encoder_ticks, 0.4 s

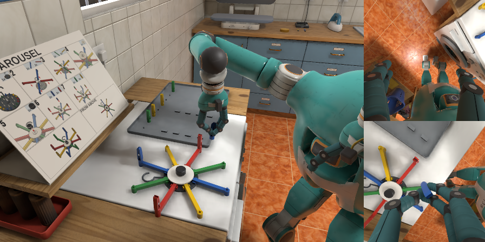R joints 121 88 -70 123 -64 100 78, 387 -245 135, -9 -4 -100, -97 22 8, 0, tips 0 -6 144, 12 13 147, -12 -1 142. L joints 118 64 -43 124 -58 112 6, 346 136 206, 0 0 -100, 0 -100 0, 126, tips 0 75 145, 12 -74 147, -12 -74 147. Torso joints 381. Base. Camera 807 272 589, -43 -73 -54, -86 51 -1
3423,3044,1249,3449,1324,3182,2934,0,0,-6,144,12,13,147,-12,-1,142,3391,2775,1559,3456,1385,3324,2118,126,0,75,145,12,-74,147,-12,-74,147,381,0,0,2048

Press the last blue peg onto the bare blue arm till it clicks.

3479,2794,1232,3335,1316,3189,2938,0,0,12,134,12,-13,134,-12,-10,137,3390,2775,1559,3456,1384,3323,2117,126,0,75,145,12,-74,147,-12,-74,147,381,0,0,2048
